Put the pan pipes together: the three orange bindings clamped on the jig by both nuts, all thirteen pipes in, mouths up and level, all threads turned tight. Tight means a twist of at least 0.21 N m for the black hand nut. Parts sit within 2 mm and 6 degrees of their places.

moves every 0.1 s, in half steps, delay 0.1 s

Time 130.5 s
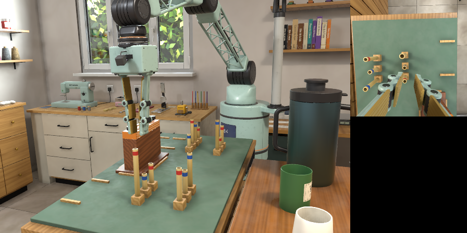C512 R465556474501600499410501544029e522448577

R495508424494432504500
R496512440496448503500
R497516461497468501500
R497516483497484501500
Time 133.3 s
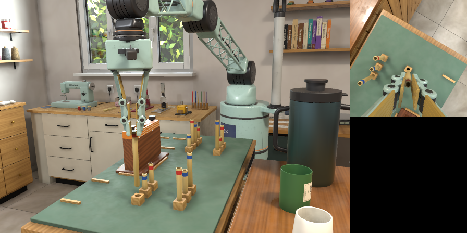C512 R464550460500600496400500497014e521467566

R504420569
R504434578
R505446589
R504452600
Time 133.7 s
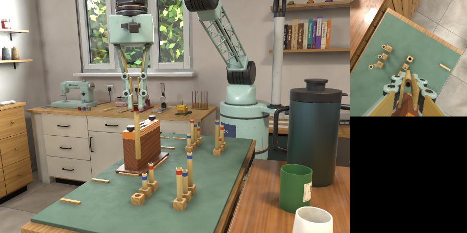C512 R465534474500600495400500497014e524445578

R505458607
R506466610
R505472612
R505476614
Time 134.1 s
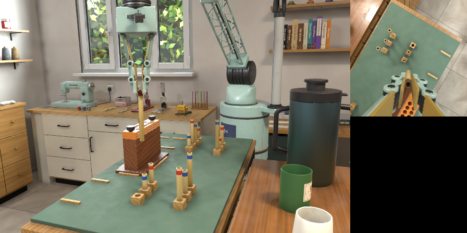C512 R466527496500600495400499497014e528422596

R505478614
R507478613
R505478612
R505480612
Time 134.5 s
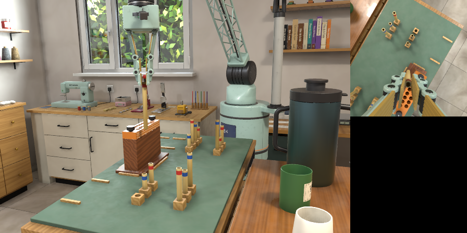C512 R468523520500600495400499497014e533406614

R505480612
R505480612
R505482607
R503488595
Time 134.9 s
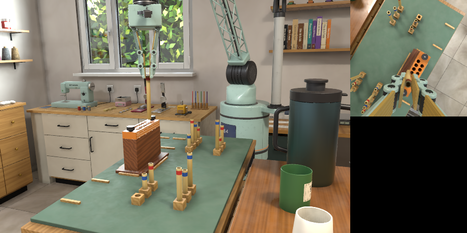C512 R469519543500600494400499497014e539394631

R502496568
R502506541
R498510517
hold
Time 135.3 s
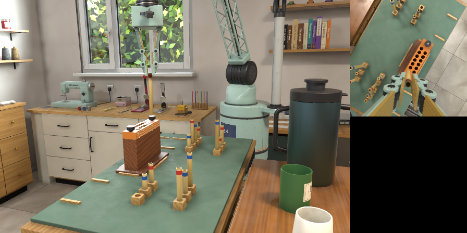C512 R470519556500600495400500497014e542388641

hold
R501500498
hold
hold
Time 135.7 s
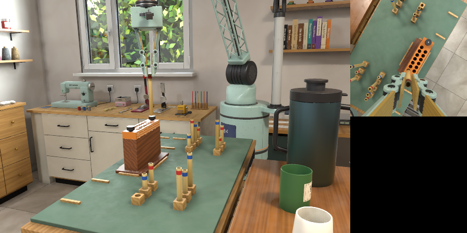C512 R469519556500600497400500497014e541389640

hold
R500502500
hold
hold
hold
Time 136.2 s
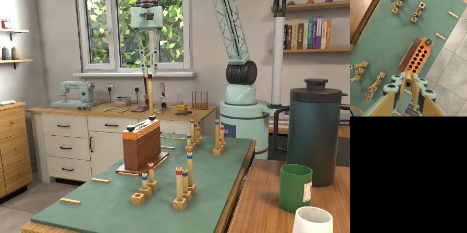C512 R469519556500600497400500497014e541389640

R498516499
R497534501
R497550501
R500556500
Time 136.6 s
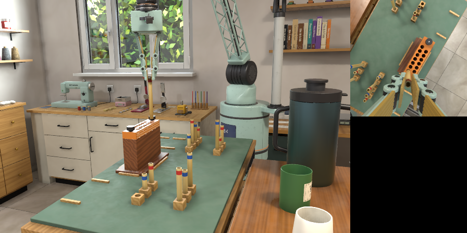C512 R469524556501600497400500497014e540390639

R500572500
R500592500
R500604500
R500604500
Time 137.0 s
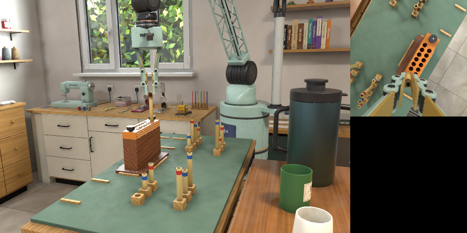C512 R469540556501600497400501497014e536393635

R500598500
R500588500
R500566500
R500542500
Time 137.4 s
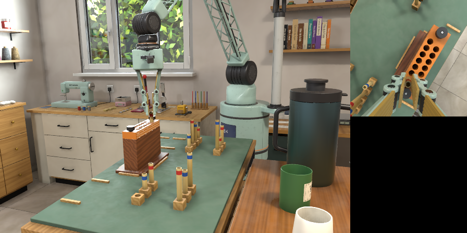C512 R469560556501600497400501497014e530400627

R500520500
hold
hold
R500502500500500500510
R500502500500500500507
